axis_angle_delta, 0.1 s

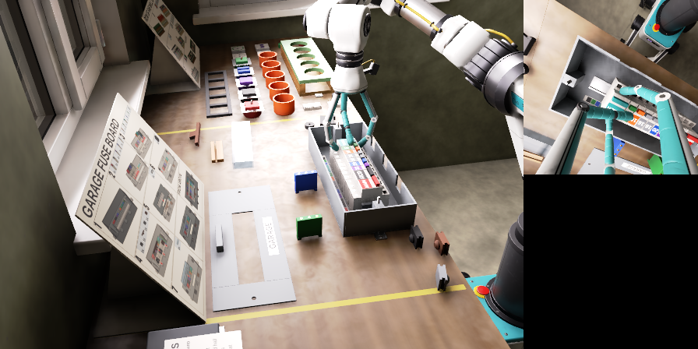R 473 -177 66, 0 3 -100, 2 100 3, 52, tips 0 39 172, 27 11 199, -27 12 199. Base. Camera 758 809 666, -6 -83 -56, -99 11 -6

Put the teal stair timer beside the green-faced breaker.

position: 0.0 -0.2 -1.9; rotation: -0.84 0.52 0.13 0.8; gripper: 3.7; thumb: 0.0 0.0 0.0; index: -0.5 0.1 0.1; middle: 0.6 0.1 0.1
base: 0.0 0.0 0.0
